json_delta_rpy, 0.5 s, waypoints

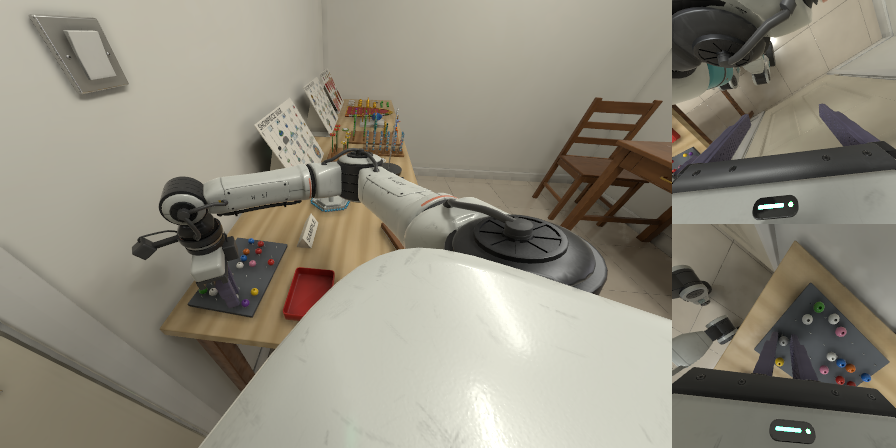R 468 -216 26, 0 0 -100, 78 -62 -1, 23. L 195 285 290, 0 0 -100, 0 100 0, 128. Base. Head -60 39. Camera 113 -74 486, 39 -67 -64, -87 -50 0

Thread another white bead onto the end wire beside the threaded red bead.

{"right": {"rotation": {"roll": 0.0, "pitch": -0.1, "yaw": 0.0}, "grip": 0.11}, "left": {"position": {"x": -0.1, "y": -0.8, "z": -0.3}}, "base": {"forward": 0.0, "left": -0.1, "turn_left": 0.0}}
